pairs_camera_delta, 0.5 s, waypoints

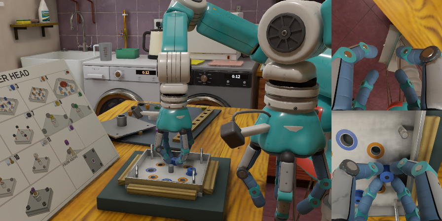R 20 112 824, 1 96 27, 86 -15 50, 19, tips 0 -15 121, 15 0 121, 0 17 121, -17 0 121. L 148 117 452, 0 96 27, -96 -7 26, 38, tips 0 25 123, 25 0 123, 0 -26 123, -25 0 123. Base. Camera 383, -1 -96 -27

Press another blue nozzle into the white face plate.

R: position x=+2 y=-59 z=+16 grip=+10 thumb thumb_x=+0 thumb_y=-6 thumb_z=+2 index index_x=+7 index_y=+0 index_z=+2 middle middle_x=+0 middle_y=+4 middle_z=+1 ring ring_x=-4 ring_y=+0 ring_z=+2 | L: position x=+0 y=+0 z=+0 grip=+1 thumb thumb_x=+0 thumb_y=+0 thumb_z=+0 index index_x=+1 index_y=+0 index_z=+0 middle middle_x=+0 middle_y=+0 middle_z=+0 ring ring_x=-1 ring_y=+0 ring_z=+0 | base forward=+0 left=+0 turn_left=+0.0
